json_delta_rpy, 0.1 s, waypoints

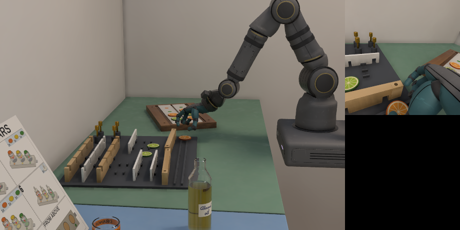R 508 -8 892, 41 37 -83, 68 -73 2, 34, tips 13 7 93, 13 71 94, 5 37 62. Base. Camera 357 1614 1370, 11 -96 -25, -99 -11 -1

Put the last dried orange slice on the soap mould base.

{"arm": {"position": {"x": -0.2, "y": 2.0, "z": 0.0}, "rotation": {"roll": -0.2, "pitch": -0.1, "yaw": 0.0}, "thumb": {"thumb_x": 0.4, "thumb_y": -0.8, "thumb_z": 0.0}, "index": {"index_x": -0.8, "index_y": 0.3, "index_z": 0.3}, "middle": {"middle_x": 0.0, "middle_y": 0.0, "middle_z": 0.1}}}
